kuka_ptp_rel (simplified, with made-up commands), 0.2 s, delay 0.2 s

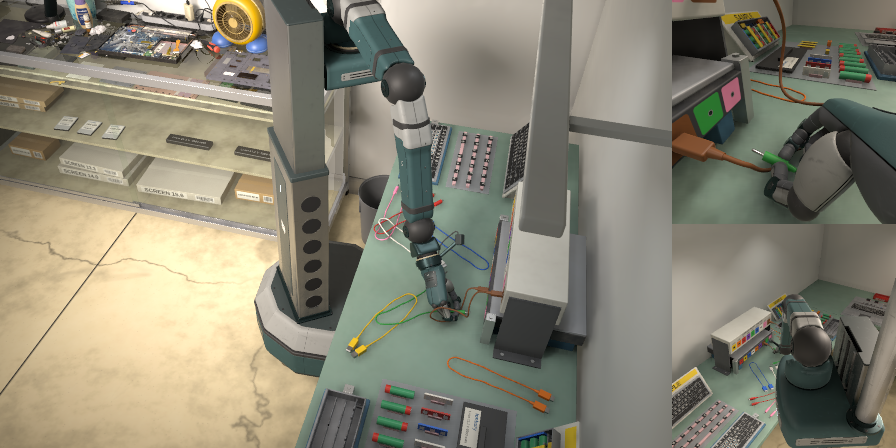R joints 88 91 70 -33 53, 116 -664 -1, 49 -38 -78, -61 -79 0, 0, tips 18 35 107, 19 53 108, 6 45 63. Torso joints 858. Base. Camera -496 -1496 1255, 24 68 -69, 95 -33 0

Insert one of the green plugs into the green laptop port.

PTP_REL {A1 0.03, A2 2.62, A3 -1.16, A4 -6.04, A5 5.24}
